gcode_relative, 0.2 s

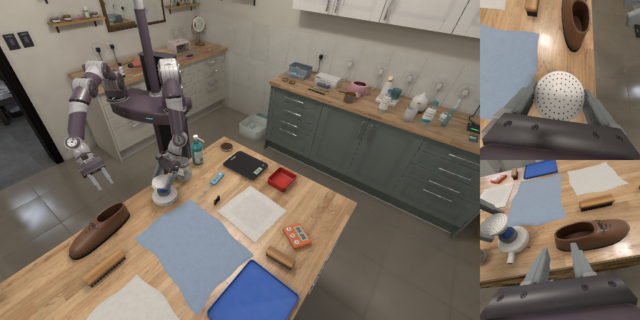R 615 123 150, 31 70 -64, 92 -40 1, 42. L 493 324 120, 51 -28 -81, -46 -89 1, 86. Base. Camera 1187 881 960, -74 -19 -65, -28 96 3

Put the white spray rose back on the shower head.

T2 G91 G1 X-0.4 Y-0.3 Z-4.6 A0.0 B0.0 C0.0 S76.2
